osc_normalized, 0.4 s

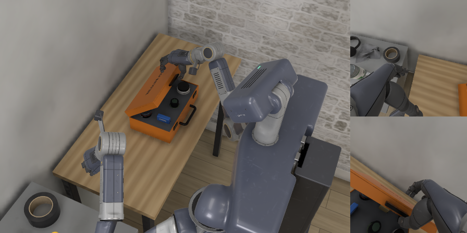R 508 -433 1055, 26 0 -97, 97 0 26, 60, tips 15 9 125, 23 85 126, 6 84 125, -10 40 66, -22 39 60. L 498 81 1140, -3 -59 -81, -76 -52 40, 96, tips 15 12 123, 21 -106 124, 4 -106 125, -13 -107 122, -28 -104 102. Base. Camera -43 728 2324, 27 -58 -77, -90 -43 1

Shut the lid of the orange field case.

[-0.287, 0.007, -0.378, 0.012, -0.403, 0.010, -0.25, 0.000, 0.000, 0.000, 0.000, 0.000, 0.000, 0.000, 0.000, 0.000, 0.000, 0.000, 0.000, 0.000, 0.000, 0.000, 0.000, 0.000, 0.000, 0.000, 0.000, 0.000, -1.00, 0.000, 0.000, 0.000, 0.000, 0.000, 0.000, 0.000, 0.000, 0.000, 0.000, 0.000, 0.000, 0.000, 0.000, 0.000, 0.000, 0.000, 0.000]
